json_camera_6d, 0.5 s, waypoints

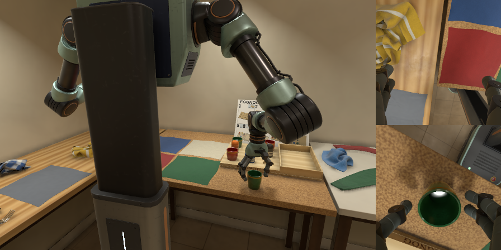R 276 206 899, 3 96 28, -98 7 -16, 78, tips 0 -48 145, 12 47 146, -12 47 146. L -370 -55 1184, 3 96 28, 96 5 -27, 126, tips 0 75 145, 12 -74 147, -12 -74 147. Base. Camera 510, -2 -96 -28
{"right": {"position": [0.276, 0.206, 0.899], "rotation": [0.177, 0.271, -0.946, -0.984, 0.075, -0.162], "gripper": 0.078, "thumb": [0.000, -0.048, 0.145], "index": [0.012, 0.047, 0.146], "middle": [-0.012, 0.047, 0.146]}, "left": {"position": [-0.370, -0.055, 1.184], "rotation": [0.275, -0.276, 0.921, 0.961, 0.049, -0.272], "gripper": 0.126, "thumb": [0.000, 0.075, 0.145], "index": [0.012, -0.074, 0.147], "middle": [-0.012, -0.074, 0.147]}, "base": [0.000, 0.000, 0.000]}

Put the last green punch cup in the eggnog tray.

{"right": {"position": [0.276, 0.206, 0.899], "rotation": [0.176, 0.271, -0.946, -0.984, 0.075, -0.162], "gripper": 0.064, "thumb": [0.000, -0.040, 0.145], "index": [0.012, 0.039, 0.146], "middle": [-0.012, 0.039, 0.146]}, "left": {"position": [-0.370, -0.055, 1.184], "rotation": [0.275, -0.276, 0.921, 0.961, 0.049, -0.272], "gripper": 0.126, "thumb": [0.000, 0.075, 0.145], "index": [0.012, -0.074, 0.147], "middle": [-0.012, -0.074, 0.147]}, "base": [0.000, 0.000, 0.000]}
